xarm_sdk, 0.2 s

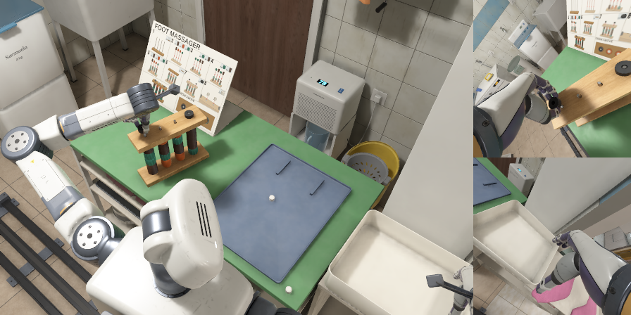R 354 -518 272, 0 0 -100, 100 0 0, 96, tips 15 -12 123, 21 106 124, 4 106 125, -13 107 122, -28 104 102. L 478 429 241, 0 0 -100, -46 -89 0, 21, tips 15 -27 124, 24 -62 125, 6 -65 125, -10 -43 56, -22 -42 51. Base. Camera -203 -269 1186, 57 31 -76, 48 -88 0
right.set_servo_cartesian([354.4, -517.9, 271.9, 180.0, 0.0, 90.0])
right.set_gripper_position(850)
right.move_thumb(14.9, -12.0, 123.1)
right.move_index(21.1, 105.6, 124.2)
right.move_middle(3.9, 106.3, 125.3)
right.move_ring(-12.6, 106.7, 121.6)
right.move_little(-28.1, 104.4, 102.2)
left.set_servo_cartesian([478.2, 428.7, 240.9, -179.8, 0.0, -27.4])
left.set_gripper_position(184)
left.move_thumb(14.8, -27.4, 124.3)
left.move_index(24.2, -61.9, 125.4)
left.move_middle(6.0, -64.6, 125.3)
left.move_ring(-9.9, -43.0, 55.7)
left.move_little(-21.9, -41.8, 50.9)
base.move(0.0, 0.0, 0.0)

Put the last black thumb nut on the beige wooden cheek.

right.set_servo_cartesian([354.3, -517.9, 271.9, 180.0, 0.0, 90.0])
left.set_servo_cartesian([477.9, 425.1, 232.9, -179.8, 0.0, -27.4])
left.set_gripper_position(52)
left.move_thumb(15.8, -40.4, 120.3)
left.move_index(22.7, -55.8, 123.2)
left.move_middle(5.5, -57.2, 123.1)
left.move_ring(-10.0, -43.2, 55.5)
left.move_little(-21.5, -41.8, 51.1)
base.move(0.0, 0.1, 0.0)
